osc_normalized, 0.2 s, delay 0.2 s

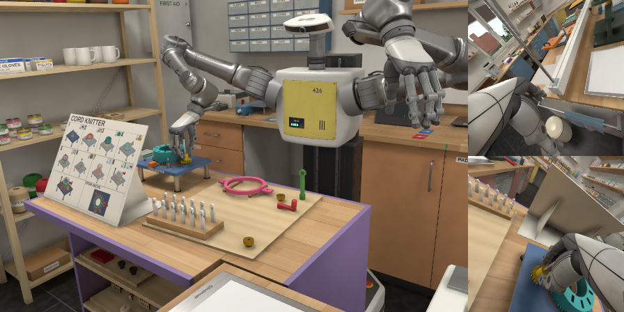R 497 -295 960, 1 1 -100, 94 -33 1, 11, tips 16 37 134, 25 65 135, 6 63 135, -11 47 60. L 681 464 1195, 0 0 -100, -72 -69 0, 104, tips 9 10 133, 25 -112 135, 7 -113 135, -11 -113 131. Base. Camera 1480 651 1362, -77 -57 -30, -58 81 -5

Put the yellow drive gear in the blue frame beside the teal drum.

[0.000, 0.004, -0.004, 0.000, 0.000, 0.000, 0.72, 0.000, 0.000, 0.000, 0.002, 0.007, -0.001, 0.000, 0.006, -0.003, 0.000, 0.000, 0.000, 0.000, 0.000, 0.000, 0.000, 0.000, 0.000, -1.00, 0.000, 0.000, 0.000, 0.000, 0.000, 0.000, 0.000, 0.000, 0.000, 0.000, 0.000, 0.000, 0.000, 0.000, 0.000]
